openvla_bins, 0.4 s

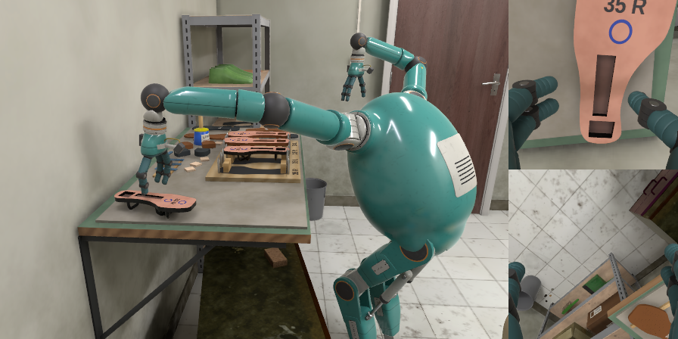R 453 -333 1792, 1 95 33, -72 23 -65, 126, tips 0 -75 146, 12 74 147, -12 74 147. L -274 38 1075, -12 92 37, -30 32 -90, 66, tips 0 42 145, 12 -41 146, -12 -41 146. Base. Camera 466, -1 -95 -33

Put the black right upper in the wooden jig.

128 128 128 128 128 128 255 128 128 128 128 128 128 128 128 128 125 132 126 128 122 128 134 128 128 128 128 128 128 128 128 128 128 128 128
